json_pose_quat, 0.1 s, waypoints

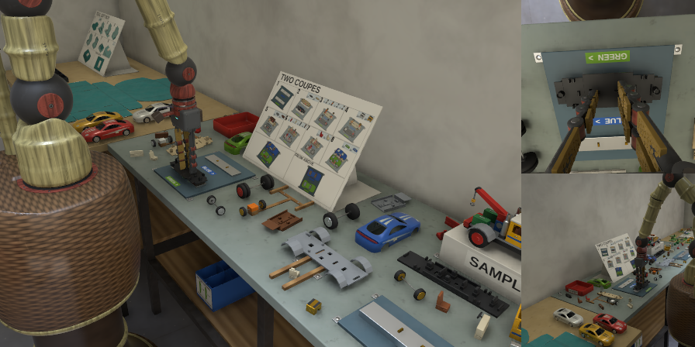R 392 20 49, 2 0 -100, 1 100 0, 30. Base. Camera -158 -1096 647, 52 72 -46, 81 -58 1
{"arm": {"position": [0.392, 0.020, 0.049], "rotation": [0.008, 0.003, 1.000, 0.002], "gripper": 0.030}, "base": [0.000, 0.000, 0.000]}

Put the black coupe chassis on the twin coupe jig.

{"arm": {"position": [0.391, 0.022, 0.041], "rotation": [0.009, 0.001, 1.000, 0.002], "gripper": 0.012}, "base": [0.000, 0.000, -0.001]}
